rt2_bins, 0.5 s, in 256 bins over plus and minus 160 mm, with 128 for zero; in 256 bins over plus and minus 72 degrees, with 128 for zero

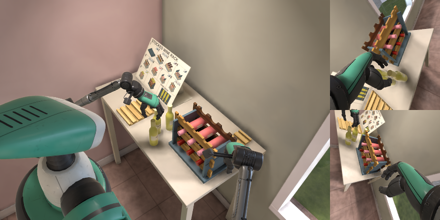R 480 -226 332, 1 1 -100, 70 71 1, 27, tips 15 26 125, 24 68 126, 6 67 125, -10 40 66, -22 39 59. L 453 226 209, 0 1 -100, -78 63 0, 42, tips 15 -18 124, 24 -75 125, 7 -76 125, -10 -40 66, -21 -39 60. Base. Camera 10 -509 1093, 41 58 -70, 82 -57 1

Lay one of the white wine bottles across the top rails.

0 128 128 128 128 128 128 183 128 128 128 128 128 128 128 128 128 128 128 128 128 128 128 129 129 99 128 128 126 197 128 123 128 128 131 128 128 130 128 128 128 129 128 128 129 128 128 128
